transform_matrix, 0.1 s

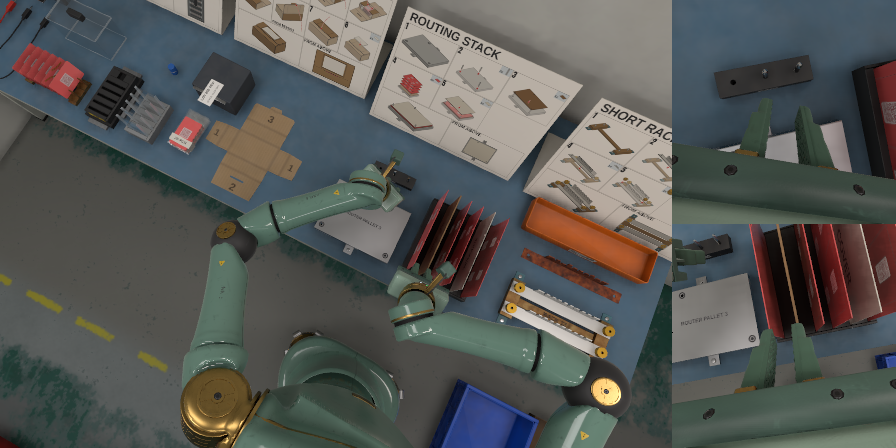R 457 26 171, 54 2 -84, 4 -100 1, 17. L 631 176 72, 45 -18 -88, -37 -93 0, 25. Base. Camera 290 151 1101, 18 9 -98, 48 -87 0
right matrix: 0.840 0.039 0.542 0.457 0.036 -0.999 0.016 0.026 0.542 0.006 -0.840 0.171; gripper: 0.017
left matrix: 0.813 -0.369 0.450 0.631 -0.324 -0.929 -0.177 0.176 0.484 -0.001 -0.875 0.072; gripper: 0.025
base: 0.000 0.000 0.000

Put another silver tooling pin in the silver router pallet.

right matrix: 0.840 0.039 0.542 0.457 0.036 -0.999 0.017 0.026 0.542 0.005 -0.840 0.171
left matrix: 0.790 -0.417 0.450 0.658 -0.364 -0.909 -0.204 0.159 0.494 -0.003 -0.870 0.064
